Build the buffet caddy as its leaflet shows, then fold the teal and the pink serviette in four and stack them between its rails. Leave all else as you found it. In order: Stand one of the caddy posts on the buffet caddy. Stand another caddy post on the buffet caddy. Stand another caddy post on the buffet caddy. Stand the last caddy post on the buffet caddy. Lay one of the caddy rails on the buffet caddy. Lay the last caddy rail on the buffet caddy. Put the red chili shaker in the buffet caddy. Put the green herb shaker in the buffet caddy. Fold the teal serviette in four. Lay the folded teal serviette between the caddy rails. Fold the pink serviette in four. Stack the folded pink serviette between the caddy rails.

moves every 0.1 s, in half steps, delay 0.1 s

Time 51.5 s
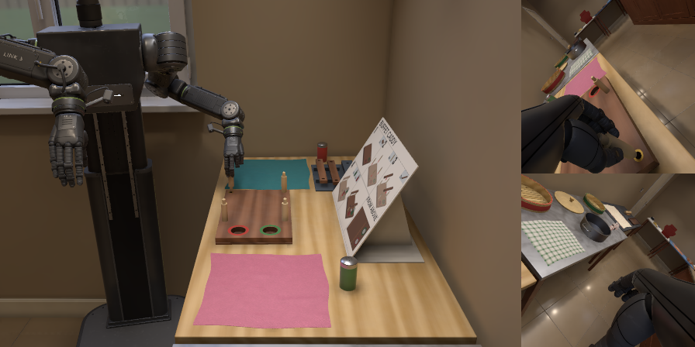C522 R407593483500600500518500402081t513490603i518589604m503590605r489590602l476588586e330531523 L472652623500600494497506600011t513474604i520451605m505449605r492464547l482465543e412588680

L495504504
L495506504
L495506504
L497506503
L497506503
L500506503
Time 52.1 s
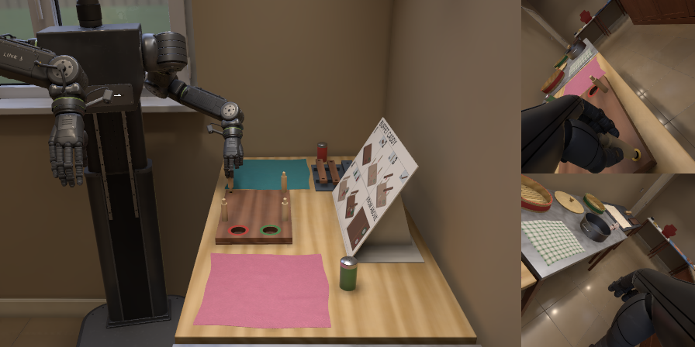C522 R407593483500600500518500402081t513490603i518589604m503590605r489590602l476588586e330531523 L472653623500600494498506600011t513474604i520451605m505449605r492464547l482465543e411588680

L500506503e503498503
L498506501e505498503
L498508501e505498503
L498510501e504500502
L498512501e505500503
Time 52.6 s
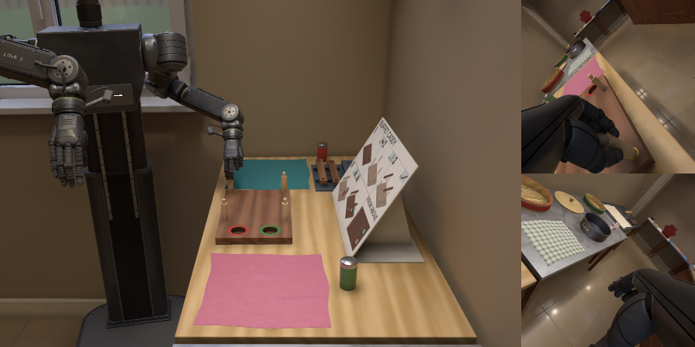C522 R407593483500600500518500402081t513490603i518589604m503590605r489590602l476588586e330531523 L472655623500600494497506600011t513474604i520451605m505449605r492464547l482465543e412588680

L498514501e505500503
L498514501e507500502
L500514503e507500502
L498514501e507500502
L498512501t500491497i499504499e506502500
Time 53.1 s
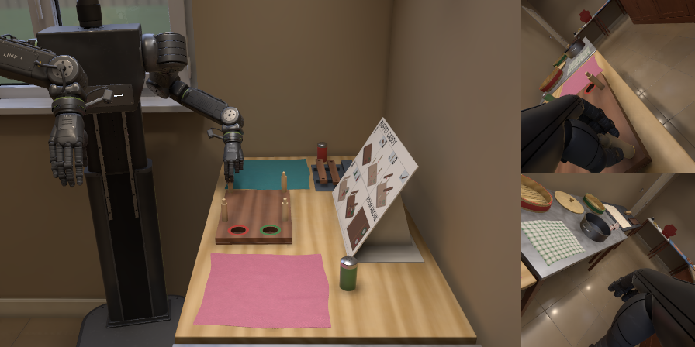C522 R407593483500600500518500402081t513490603i518589604m503590605r489590602l476588586e330531523 L472658623500600494497506600011t513474604i520451605m505449605r492464547l482465543e413588681

L498498501e499500498
hold
hold
hold
hold
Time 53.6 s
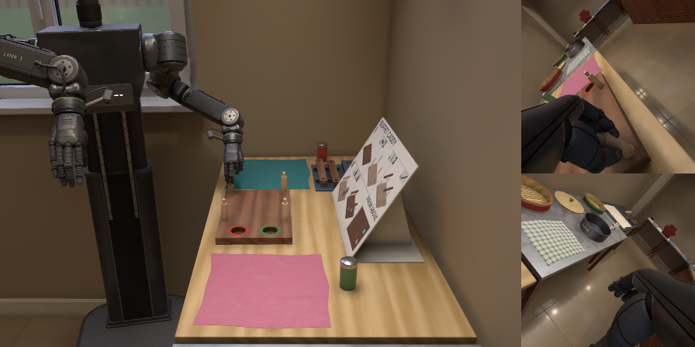C522 R407593483500600500518500402081t513490603i518589604m503590605r489590602l476588586e330531522 L472658623500600494498506600011t513473604i520450605m505448605r492464547l482465543e413588681

hold
Lt500494498i500503499m500504499
Lt500498500i500501500m500501500
Lt500501500i500499500m500499500
Lt500501500i500498500m500498500
Lt500502500i500498500m500498500
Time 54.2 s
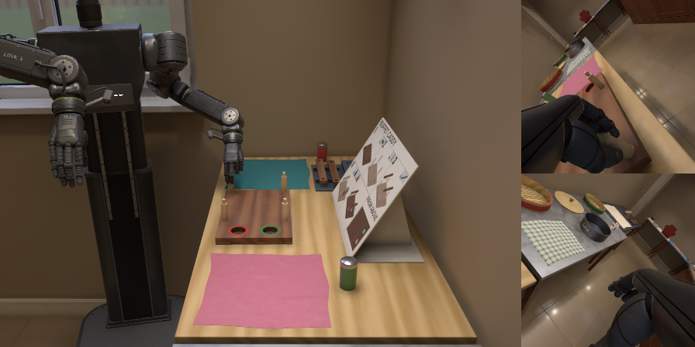C522 R407593483500600500518500402081t513490603i518589604m503590605r489590602l476588586e330531522 L472658623500600494497506600013t512474604i520450606m505447606r492464547l482465543e413588681

Lt500502500i500497500m500497500
Lt500506500i500492500m500494500r500500501l500500501
Lr500501503l500501503
Ll501502505
Lr500502505l500501503
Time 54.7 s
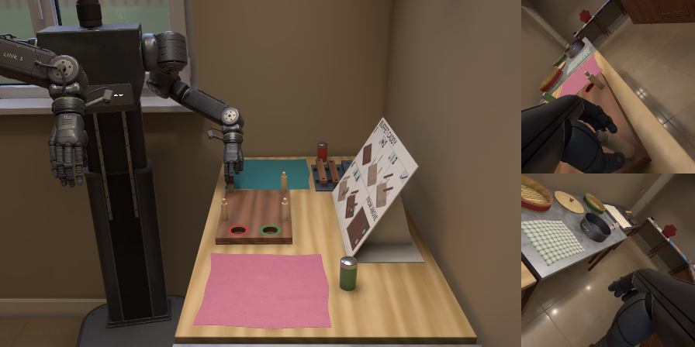C522 R407593483500600500518500402081t513490603i518589604m503590605r489590602l476588586e330531522 L472658623500600494497506600026t512480604i520442606m505441606r492465549l481465545e413588681

Lr500500503
Lr500500503l500500501
L500496503r500500503
L500484503l501501503e492498499
L500468503l500500501e485498497
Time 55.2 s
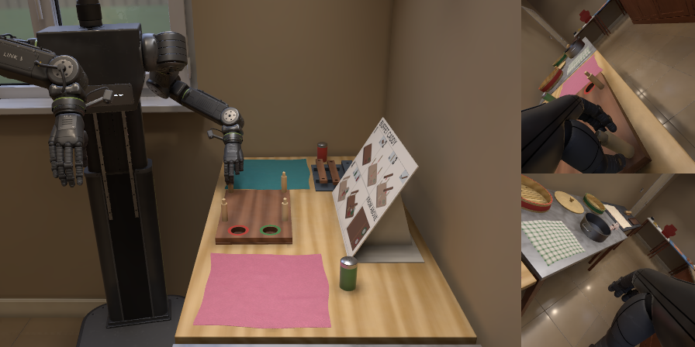C522 R407593483500600500518500402081t513490603i518589604m503590605r489590602l476588586e330531522 L472658623500600494497506600028t512481604i520441606m505440606r492466554l482466548e413588681

L498450501l500500501e478498496
L497438503l500500501e475496495
L498438501e476496497
L498446501e483494499
L498466501
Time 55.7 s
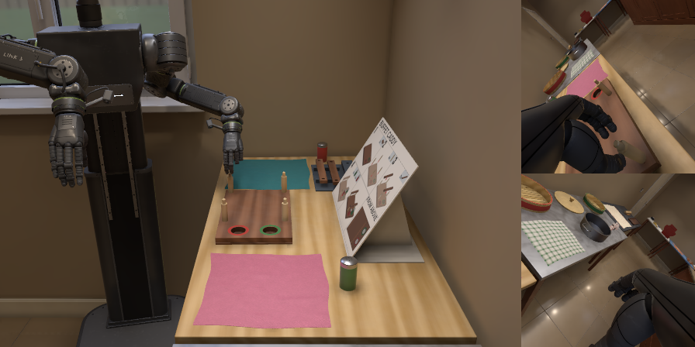C522 R407593483500600500518500402081t513490603i518589604m503590605r489590602l476588586e330531523 L472648623501600494497506600028t512481604i520441606m505440606r492466555l482467550e410587680

L498482501
hold
hold
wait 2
Lt500504501i499494501m500504497
Lt500513502i497484502m499515487
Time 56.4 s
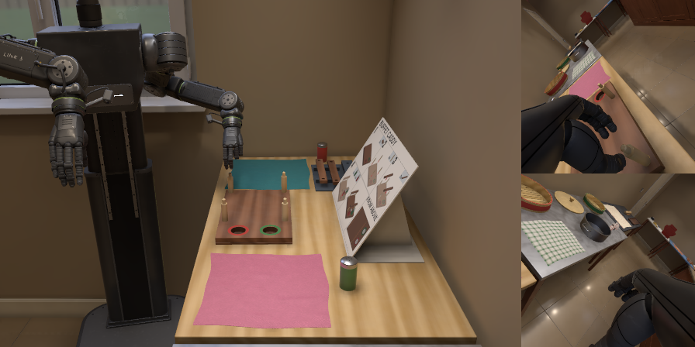C522 R407593483500600500518500402081t513490603i518589604m503590605r489590602l476588586e330531523 L472644623500600494497506600028t512481604i520441606m505440606r492466555l482467550e409587680

Lt500523501i496476500m499521473
Lt500525498i495477497m500517466
Lt501518497i495486496m501509471
hold
Lm501501493
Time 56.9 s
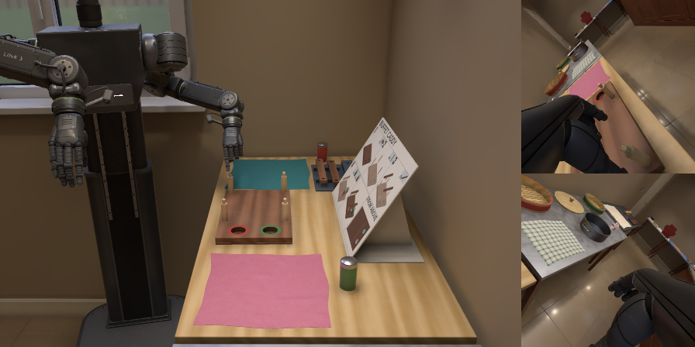C522 R407593483500600500518500402081t513490603i518589604m503590605r489590602l476588586e330531523 L472644623500600494497506600057t513509604i514414605m505463567r492466555l482467550e409587680

hold
L500496503499498498500t500497501i500503500
L509484508500490500500t500491501i500509500
L523472514500480500500t500489501i500511500e494498500
L546466526500470500500t500488500e503502500
L570470538500460500500t500489500i500508499e518502506
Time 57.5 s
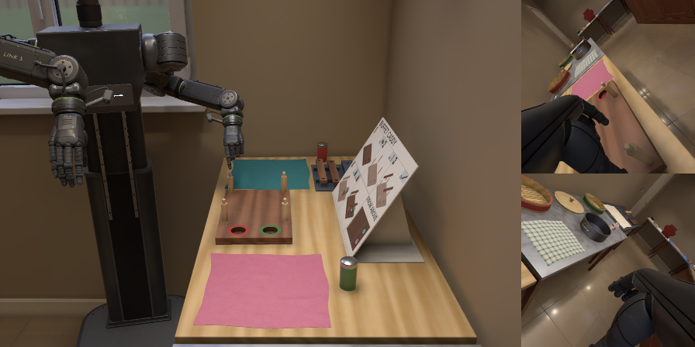C522 R407593483500600500518500402081t513490603i518589604m503590605r489590602l476588586e330531523 L473643624501600494493506600046t513503605i513424606m506464563r492466555l482467550e408586680

L597480551501448502500t500488500i500504500e535500512
L616490561501440502500t500494500i500505500e551500517
L631498569501434502500t500497500i500504500e563500517
L639504573500430500500t500497500e570500516
L643508574503428500500i500503500l500500499
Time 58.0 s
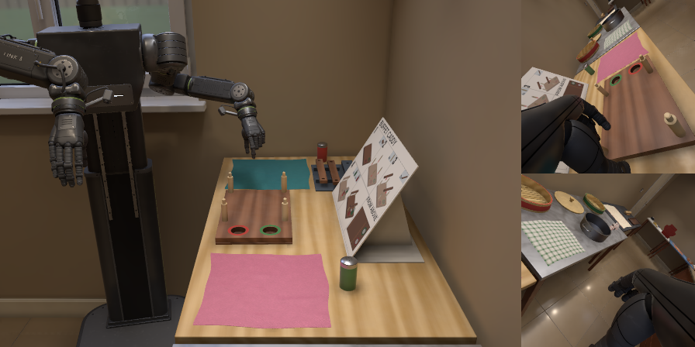C522 R407593483500600500518500402081t513490603i518589604m503590605r489590602l476588586e330531523 L492639634501600494460505592029t513490605i513432605m506464563r492466555l482467550e415587682

L643508574503426500500t500492499i500508499m500500498r500500498l500500498e570538490
L643510574503426500500t500499500i500501500m500499500r500500501l501500500e568578462
L641510574502426499500i500498500e572594446
L641516574503426500500m500500501l500500501e583576449
L636522572504426499500
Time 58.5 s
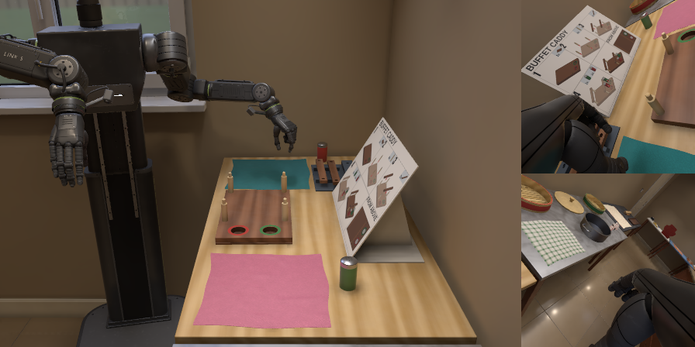C522 R407593483500600500518500402081t513490603i518589604m503590605r489590602l476588586e330531523 L520641648501600496421504562023t513486604i513436605m506463562r492466555l482467550e430595680

L630530568504430499500
L616540561504436499500
L593548549504444499500
L568554536504454499500
L541554523504464499500
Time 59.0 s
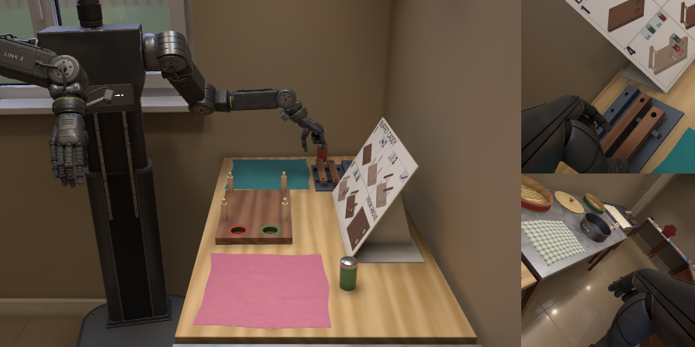C522 R407593483500600500518500402081t513490603i518589604m503590605r489590602l476588586e330531523 L547649662501600498401502517025t513487605i513434605m506464562r492466556l482467550e450604670

L522548513504476499500
L508532506502486499500
hold
hold
hold
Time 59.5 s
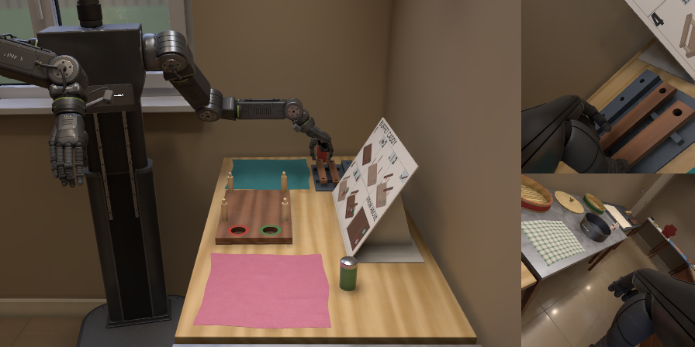C522 R407593483500600500518500402081t513490603i518589604m503590605r489590602l476588586e330531523 L551656664502600499400502504025t513487605i513434605m506464562r492466556l482467550e453607667

hold
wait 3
L496498501
hold
hold
L497498503
